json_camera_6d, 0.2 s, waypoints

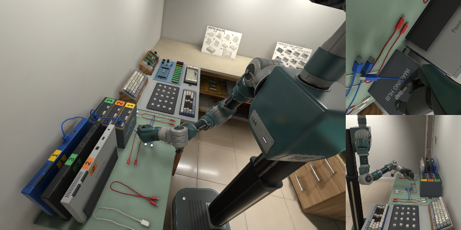R -142 65 791, -43 -42 80, -86 46 -22, 10, tips 15 29 125, 15 65 126, 6 44 74, -10 40 66, -21 39 60. Base. Camera 716, 16 -72 -68
{"arm": {"position": [-0.142, 0.065, 0.791], "rotation": [0.270, 0.785, 0.558, -0.862, 0.455, -0.223], "gripper": 0.010, "thumb": [0.015, 0.029, 0.125], "index": [0.015, 0.065, 0.126], "middle": [0.006, 0.044, 0.074], "ring": [-0.010, 0.040, 0.066], "little": [-0.021, 0.039, 0.060]}, "base": [0.000, 0.000, 0.000]}

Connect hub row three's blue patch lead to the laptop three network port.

{"arm": {"position": [-0.142, 0.082, 0.798], "rotation": [0.328, 0.790, 0.518, -0.899, 0.429, -0.085], "gripper": 0.010, "thumb": [0.015, 0.030, 0.124], "index": [0.015, 0.064, 0.125], "middle": [0.006, 0.044, 0.074], "ring": [-0.010, 0.040, 0.066], "little": [-0.021, 0.039, 0.060]}, "base": [0.000, 0.000, 0.000]}
